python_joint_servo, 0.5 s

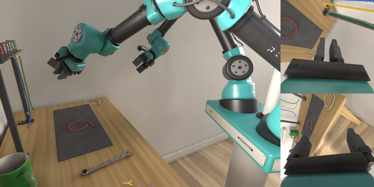R joints 22 14 120 102 16 84, 544 -356 203, 77 19 -60, -24 -79 -56, 94. L joints -21 53 74 -46 18 -66, 861 -14 248, 67 -27 -69, 59 -38 71, 16. Camera 602 651 397, -7 -94 -34, -100 7 -1
right.servo_j([0.380, 0.252, 2.093, 1.783, 0.274, 1.458])
right.gripper.move(0.094)
left.servo_j([-0.364, 0.920, 1.299, -0.804, 0.313, -1.158])
left.gripper.move(0.016)

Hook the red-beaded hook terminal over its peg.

right.servo_j([0.380, 0.252, 2.093, 1.785, 0.273, 1.457])
left.servo_j([-0.359, 0.872, 1.438, -0.459, 0.294, -1.137])
